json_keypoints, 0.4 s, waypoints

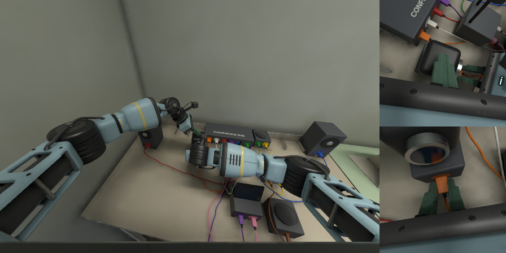R 511 -41 47, 57 -4 -82, -8 -100 0, 19. L 582 -41 151, 5 -61 -79, -100 -8 0, 0. Base. Head 0 40. Camera 110 0 591, 77 0 -64, 0 -100 0
{"right": {"points": [443.3, -36.2, 146.0, 513.0, -22.0, 47.4, 509.9, -60.6, 47.3]}, "left": {"points": [575.3, 32.9, 245.9, 571.6, -41.7, 151.5, 591.5, -40.1, 151.5]}, "base": [0.0, 0.0, 0.000], "head": [0.001, 0.701]}

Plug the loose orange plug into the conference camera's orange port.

{"right": {"points": [453.7, -41.0, 145.9, 525.2, -38.2, 49.1, 523.3, -58.1, 49.2]}, "left": {"points": [575.0, 32.4, 226.8, 568.7, -38.9, 130.0, 588.6, -37.4, 129.6]}, "base": [0.1, -0.1, 0.000]}
